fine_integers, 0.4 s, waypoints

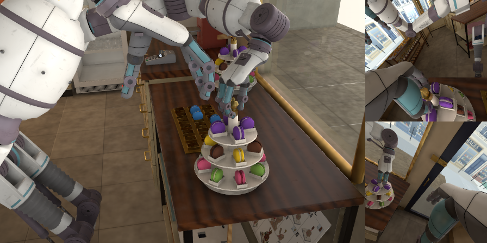R 504 -547 1302, -1 0 -100, 100 1 -1, 119, tips 21 -14 152, 30 130 154, 6 130 155. L 684 -241 1104, 0 2 -100, 72 70 2, 30, tips 21 -33 153, 34 -83 154, 9 -84 154. Base. Camera 532 -1166 1563, 0 88 -47, 100 -2 -4
50411,-54719,130221,-22060,-22269,26,11900,2133,-1365,15189,2993,12962,15359,576,13028,15451,68430,-24143,110387,-12190,-28864,-356,3041,2099,-3277,15258,3411,-8332,15434,918,-8384,15434,0,0,0

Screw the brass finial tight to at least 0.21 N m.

50336,-54745,130235,-22066,-22270,60,11900,2124,-1353,15192,2996,12954,15362,572,13023,15453,68234,-24104,110474,240,-31400,5,3125,2099,-3177,15358,3410,-8266,15431,942,-8396,15433,0,-3,-1
